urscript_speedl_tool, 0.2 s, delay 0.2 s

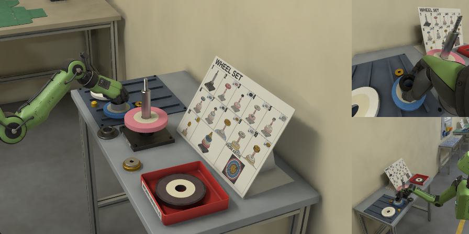R -203 863 1610, 14 84 53, 96 0 -27, 35, tips 15 12 124, 15 81 125, 6 44 75, -10 40 66. Base. Camera 930, 1 50 86, 100 -2 0

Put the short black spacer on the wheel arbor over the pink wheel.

speedl(in_tool([0.009, 0.002, -0.014, 0.00, 0.00, 0.00]), a=5)
rq_move(207)
set_thumb([0.002, 0.019, -0.003])
set_index([-0.001, -0.016, -0.002])
set_middle([0.000, 0.000, -0.009])
set_ring([0.000, 0.000, -0.009])
set_base([0.000, 0.000, 0.00])
